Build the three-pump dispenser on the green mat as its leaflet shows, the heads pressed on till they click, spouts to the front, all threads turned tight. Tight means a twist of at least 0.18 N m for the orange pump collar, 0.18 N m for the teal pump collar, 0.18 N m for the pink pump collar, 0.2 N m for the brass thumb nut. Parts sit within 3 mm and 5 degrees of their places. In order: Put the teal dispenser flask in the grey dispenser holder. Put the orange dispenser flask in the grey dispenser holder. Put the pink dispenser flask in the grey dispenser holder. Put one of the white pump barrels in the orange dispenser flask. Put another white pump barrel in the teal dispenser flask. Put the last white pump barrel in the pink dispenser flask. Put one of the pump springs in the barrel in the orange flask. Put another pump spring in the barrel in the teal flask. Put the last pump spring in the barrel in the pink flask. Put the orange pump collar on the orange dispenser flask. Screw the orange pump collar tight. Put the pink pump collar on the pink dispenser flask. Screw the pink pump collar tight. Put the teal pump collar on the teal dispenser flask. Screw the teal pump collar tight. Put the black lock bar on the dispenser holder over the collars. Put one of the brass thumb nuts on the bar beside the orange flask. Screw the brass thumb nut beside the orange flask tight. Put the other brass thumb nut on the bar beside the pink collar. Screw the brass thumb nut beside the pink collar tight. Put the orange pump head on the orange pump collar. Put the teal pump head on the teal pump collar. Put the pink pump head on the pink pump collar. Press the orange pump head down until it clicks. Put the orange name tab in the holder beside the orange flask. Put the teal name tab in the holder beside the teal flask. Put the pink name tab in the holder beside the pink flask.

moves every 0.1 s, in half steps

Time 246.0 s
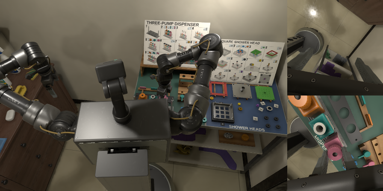C554 R515770437500600500553500585034e569674440 L363728430500600500483500599110e324654383

R500500500500620500500e500502500
R500500500500620500500
R500500500500620500500
R500500500500620500500e496496499
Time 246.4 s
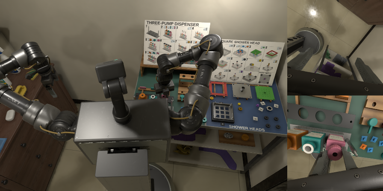C554 R515770437499600500599501512034e570675440 L363728430500600500483500599110e324654383

R500500500500620500500
R500500500500620500500
R500500500500620500500
R500500500500620500500e497500500
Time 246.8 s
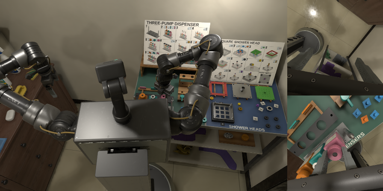C554 R515770437499600500572501430034e570675440 L363728430500600500483500599110e324654383

R500500500500622500500
R500500500500620500500
R500500500500618500500e500498500
R500498500500620500500
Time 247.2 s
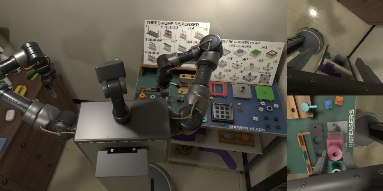C554 R515770437499600500490500401034e570675440 L363728430500600500483500599110e324654383

R500498500497620500500
R500500500499618502500e498498499
R500500500500594500500
R500500500500566500500
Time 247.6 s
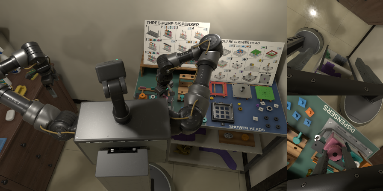C554 R515770437499600500425500434034e569674440 L363728430500600500483500599110e324654383

R500500500500536500500
hold
hold
R500498500500500500510
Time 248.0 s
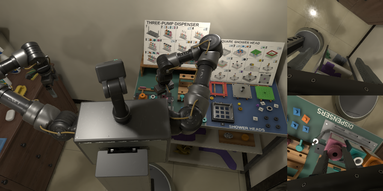C554 R515770437500600500412500452034e569675440 L363728430500600500483500599110e324654383

hold
hold
hold
R500500500500494500500
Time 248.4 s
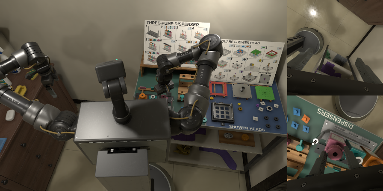C554 R515770437500600500412500452044e569674440 L363728430500600500483500599110e324654383

R500500500500460500500
R501500498500420500500
R501500498500396500500
R500500500500384500500e500498500
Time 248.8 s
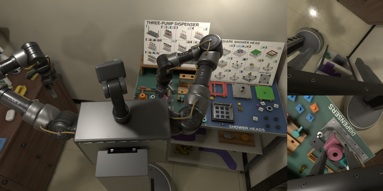C554 R515770437500600500446500416044e570675440 L363728430500600500483500599110e324654383

R500500500500380500500
R500500500502380501500
R500500500502380501500e498496499
R500500500500380500500
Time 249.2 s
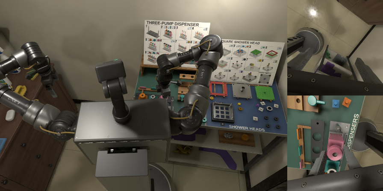C554 R515770437499600500532500405044e570675440 L363728430500600500483500599110e324654383

R500500500500380500500
R501500498500380500500
R500500500502380501500e498496499
R500500500502380501500
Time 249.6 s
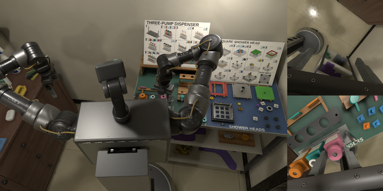C554 R515770437499600500594501466044e570674440 L363728430500600500483500599110e324654383

R500500500502382501500
R501500498500380500500e500498500
R502500501501378498500
R500500500502380501500
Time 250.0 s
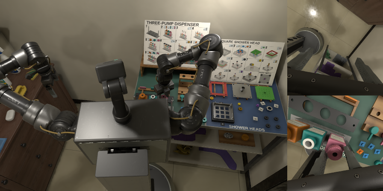C554 R515770437500600499591501542044e569674440 L363728430500600500483500599110e324654383

R500500500502380501500e501498498
R500500500500378500500
R500498500500380500500
R500498500502382501500e498498499
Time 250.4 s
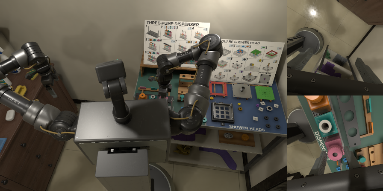C554 R515770437500600500513500599044e569674440 L363728430500600500483500599110e324654383

R501500498502396501500
R500500500500414500487
R500500500500450500500
hold
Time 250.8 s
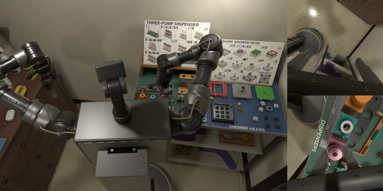C554 R515770437499600500453500588035e569674440 L363728430500600500483500599110e324654383

R500500500500498500500
R500500500500506500500
R500500500500542500496
R501500498500582500500e498496499
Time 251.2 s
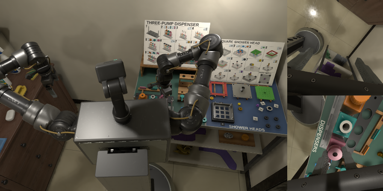C554 R515770437499600500464500593035e570674440 L363728430500600500483500599110e324654383

R500500500500606500500
R500500500498616499500
R500500500498620499500e499498502
R501502498500620500500
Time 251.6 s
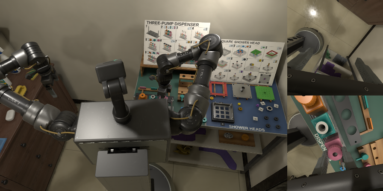C554 R515770437500600500545500589035e569674440 L363728430500600500483500599110e324654383

R501502498500620500500
R500500500500620500500e504502501
R500500500499620502500
R500500500499622502500e501496498
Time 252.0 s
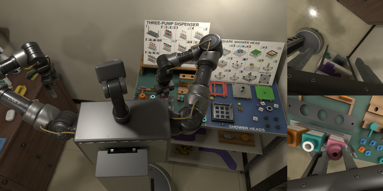C554 R515770437499600500598500521035e570675440 L363728430500600500483500599110e324654383

R500502500498620499500
R500502500498622499500
R500500500500622500500
R500500500500620500500e500500500
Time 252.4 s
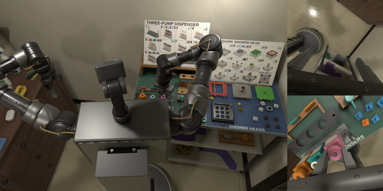C554 R515770437500600500578500437035e569675440 L362728430500600500483500599110e324654383

R500500500499620502500
R500500500500622500500
R500502500500620500500e500500500
R500500500500620500500
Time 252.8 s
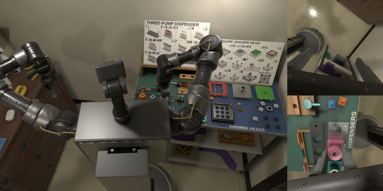C554 R515770437500600500499500400035e570675440 L363728430500600500483500599110e324654383

R500500500500620500500
R500502500500618500500e502500501
R500500500500606500500
R500500500500586500500
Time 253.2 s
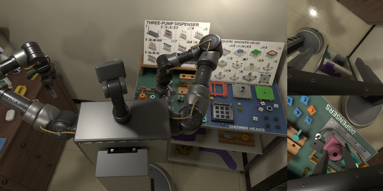C554 R515771437500600500424500435035e569675440 L363728430500600500483500599110e324654383

R500500500500552500500
hold
hold
hold
R500500500500500500510
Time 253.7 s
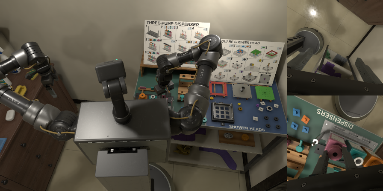C554 R515771437500600500412500453035e569676441 L363728430500600500483500599110e324654383

hold
hold
hold
R500500500500484500500
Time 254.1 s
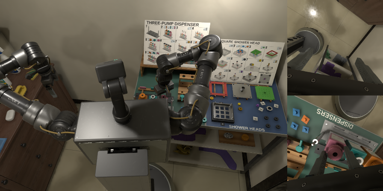C554 R515771437500600500411500454045e569676441 L363728430500600500483500599110e324654383

R501500498500456500500
R501500498500424500500e503496500
R500500500500400500500
R500500500500386500500
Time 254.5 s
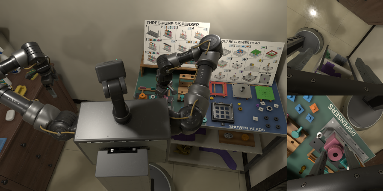C554 R515771437500600500445500416045e569675441 L363728430500600500483500599110e324654383

R500500500500382500500e500498500
R500500500502382501500
R500498500502382501500e501494498
R500500500500382500500
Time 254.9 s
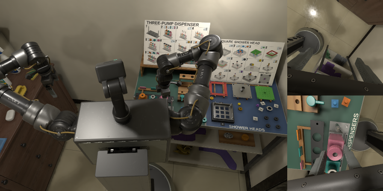C554 R515771437499600500530500405045e570675440 L363728430500600500483500599110e324654383

R500500500500382500500
R500500500500380500500e500498500
R502500501502382501500
R500500500502382501500
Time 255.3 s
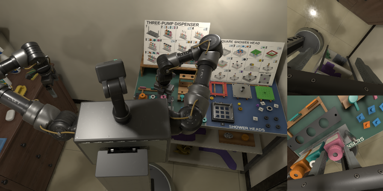C554 R515771437499600500593501462045e570675440 L363728430500600500483500599110e324654383

R501500498500382500500e497496500
R501500498501382498500
R500500500502382501500
R500500500502382501500e501498498
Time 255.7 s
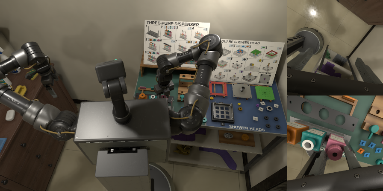C554 R515771437499600500588501548045e569675440 L363728430500600500483500599110e324654383

R500500500500382500500
R500498500500382500500
R500500500500382500500
R500500500502382501500e501496498
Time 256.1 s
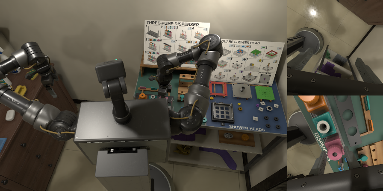C554 R515771437500600500519500598045e569675440 L363728430500600500483500599110e324654383

R500500500502382501500
R500498500500380500500
R501500498500382500500e500500500
R500500500500400500500
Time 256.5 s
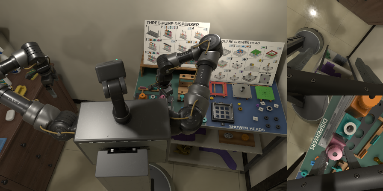C554 R515771437499600500436500577045e569674440 L363728430500600500483500599110e324654383

R500500500500434500500
R500500500500466500486
hold
hold
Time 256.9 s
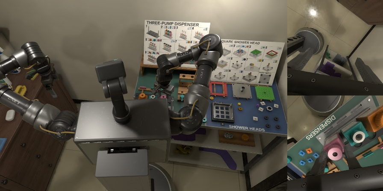C554 R515771437499600500415500553044e569674440 L363728430500600500483500599110e324654383

hold
hold
hold
R500500500500516500500
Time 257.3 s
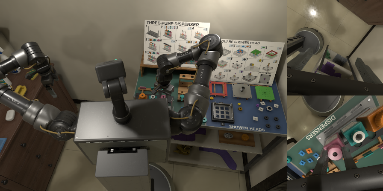C554 R515771437500600500416500554035e569674440 L363728430500600500483500599110e324654383

R500500500500544500500
R500500500500574500500e496496499
R500500500500600500500
R500500500500614500500
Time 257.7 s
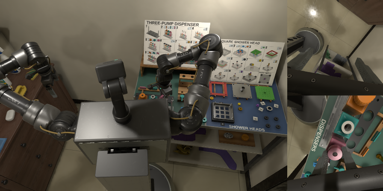C554 R515771437500600500462500592035e569674440 L363728430500600500483500599110e324654383

R500500500500616500500e500500500
R500500500500620500500
R500500500500620500500
R500500500500618500500e500500500
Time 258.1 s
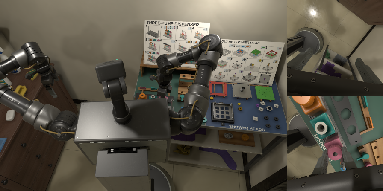C554 R515771437500600500547500588035e569675440 L363728430500600500483500599110e324654383

R500500500500618500500
R500500500500620500500
R500500500500618500500e500500500
R500500500500618500500
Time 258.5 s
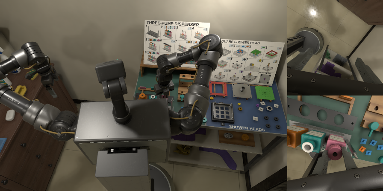C554 R515771437500600500598500521035e569675440 L363728430500600500483500599110e324654383

R500500500500618500500
R500500500500620500500e504502501
R500500500500620500500
R500500500500618500500e500498500
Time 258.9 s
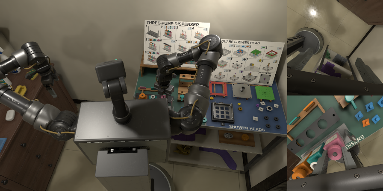C554 R515771437500600500584500446035e569675441 L363728430500600500483500599110e324654383

R500500500500618500500
R500500500500618500500e503498500
R500500500500618500500
R500500500500618500500
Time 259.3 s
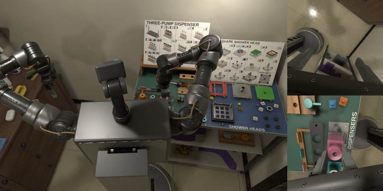C554 R515771437500600500501500400035e569675441 L363728430500600500483500599110e324654383

R500500500500620500500e500500500
R500500500500618500500
R500500500500618500500
R500500500500598500500e500498500
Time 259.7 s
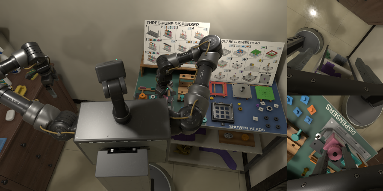C554 R515771437500600500425500434035e569676441 L363728430500600500483500599110e324654383

R500500500500566500500
R500500500500534500500
hold
hold
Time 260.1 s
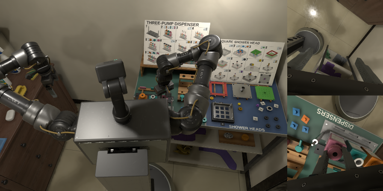C554 R515771437500600500412500452035e569676441 L363728430500600500483500599110e324654383

hold
R500500500500500500510
hold
hold
hold
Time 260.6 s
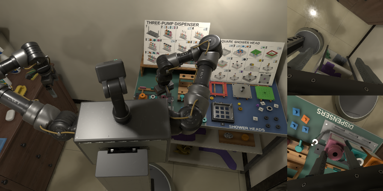C554 R515771437500600500412500452045e569676441 L363728430500600500483500599110e324654383

R500500500500478500500
R500500500502440501500
R501500498502406501500
R501500498500388500500e496496499
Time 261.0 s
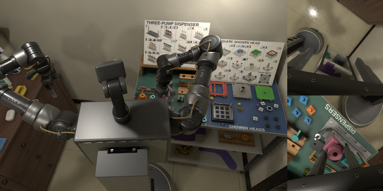C554 R514771437499600500430500429045e570676441 L363728430500600500483500599110e324654383

R500500500500380500500
R500500500500380500500
R500500500500382500500e500496500
R500500500502380501500
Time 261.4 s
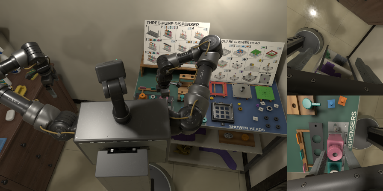C554 R515771437499600499521500402045e569676440 L363728430500600500483500599110e324654383

R500498500502380501500
R502500501503378500500e497496500
R502500501501382498500
R500500500500382500500
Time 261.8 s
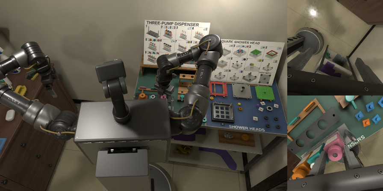C554 R515771437500600500589500455045e569675441 L363728430500600500483500599110e324654383

R498500499500380500500
R501500498502380501500e501496498
R501500498502380501500
R500498500500380500500
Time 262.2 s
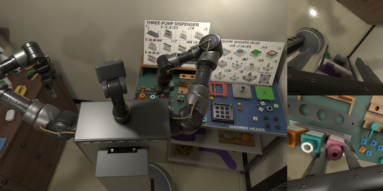C554 R515771437499600500591501542045e569675440 L363728430500600500483500599110e324654383

R500500500500380500500e500498500
R500500500500380500500
R500500500502380501500
R500500500502380501500e498498499
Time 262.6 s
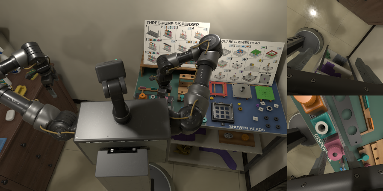C554 R515771437499600500524500597045e569675440 L363728430500600500483500599110e324654383

R500500500500390500500
R500498500500402500500
R500500500500432500485
R500500500500468500500
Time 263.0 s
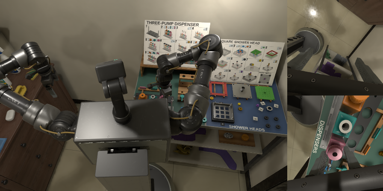C554 R515771437499600500456500590045e569675440 L363728430500600500483500599110e324654383

hold
hold
hold
hold
R501500498500516500500
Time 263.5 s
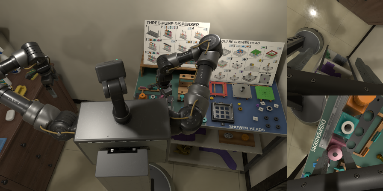C554 R515771437499600500452500588035e569675440 L363728430500600500483500599110e324654383

R501500498500544500500
R501500498500574500500e496496499
R500500500500596500500
R500500500498610499500
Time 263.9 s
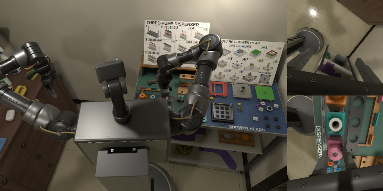C554 R515771437499600500501500600035e569675440 L363728430500600500483500599110e324654383

R500500500498616499500
R500500500500616500500e500498500
R501500498500616500500
R500500500500616500500
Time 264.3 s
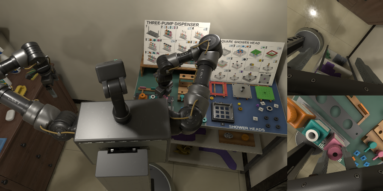C554 R515771437500600500576500565035e569675441 L363728430500600500483500599110e324654383

R500500500499618502500e501500498
R500500500499618502500
R500500500500616500500
R500500500500618500500
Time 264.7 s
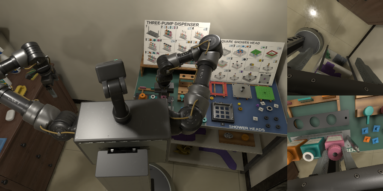C554 R515771437500600500599500484034e569675441 L363728430500600500483500599110e324654383

R500500500500618500500e500500500
R500500500500618500500
R500500500500616500500
R500500500500598500500e500498500
